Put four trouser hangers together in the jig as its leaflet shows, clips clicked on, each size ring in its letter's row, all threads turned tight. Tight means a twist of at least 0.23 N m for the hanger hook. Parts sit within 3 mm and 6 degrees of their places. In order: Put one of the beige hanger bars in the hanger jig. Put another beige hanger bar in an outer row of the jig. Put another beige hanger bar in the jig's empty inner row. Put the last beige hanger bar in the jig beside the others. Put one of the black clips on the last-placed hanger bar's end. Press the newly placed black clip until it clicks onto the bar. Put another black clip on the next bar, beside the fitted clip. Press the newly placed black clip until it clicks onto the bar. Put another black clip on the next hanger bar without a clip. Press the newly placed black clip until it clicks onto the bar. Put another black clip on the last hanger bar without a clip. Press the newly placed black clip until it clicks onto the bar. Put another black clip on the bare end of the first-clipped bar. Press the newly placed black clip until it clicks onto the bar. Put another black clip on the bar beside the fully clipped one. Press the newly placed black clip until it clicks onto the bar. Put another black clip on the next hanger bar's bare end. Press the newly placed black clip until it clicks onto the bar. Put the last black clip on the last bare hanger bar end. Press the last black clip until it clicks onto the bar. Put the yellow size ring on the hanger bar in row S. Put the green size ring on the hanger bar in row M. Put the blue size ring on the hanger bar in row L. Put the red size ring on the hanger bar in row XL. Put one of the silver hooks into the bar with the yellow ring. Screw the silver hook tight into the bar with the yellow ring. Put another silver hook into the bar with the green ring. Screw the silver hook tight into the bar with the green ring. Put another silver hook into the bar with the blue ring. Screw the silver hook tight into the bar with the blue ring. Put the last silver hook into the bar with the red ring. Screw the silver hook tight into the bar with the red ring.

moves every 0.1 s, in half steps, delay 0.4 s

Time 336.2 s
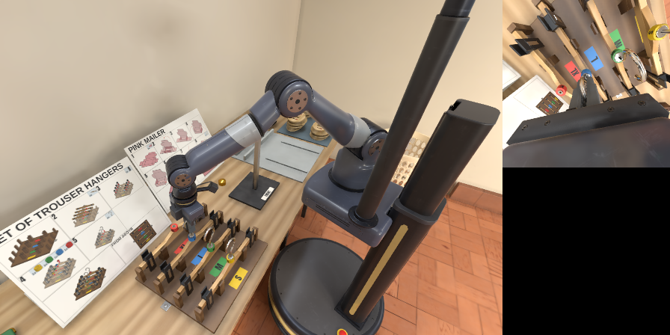C538 R461663380501600501553500415005e528560405

R499500502499620502500
R502500501499620502500
R502500501499620502500
R501500503500620500500
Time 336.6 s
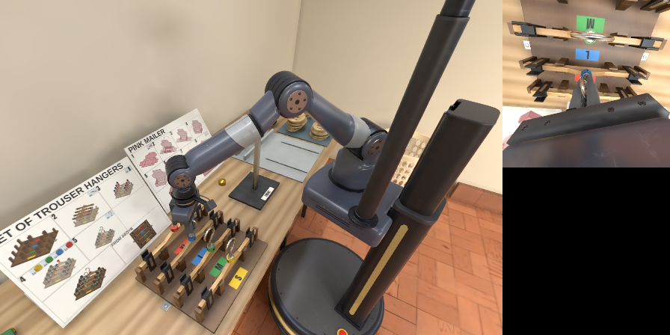C538 R461663380501600500467501406005e528561406

R501500503500622500500
R502500501500622500500
R502500501500620500500
R502500501500610500530
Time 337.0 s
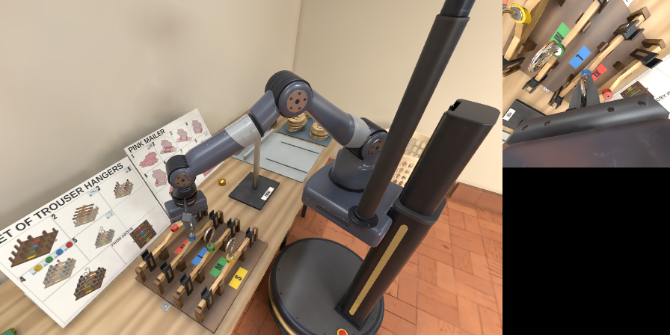C538 R461663380501600500406501467005e528561406

R502500501500572500500
R502498501
R502498501499504502500
hold
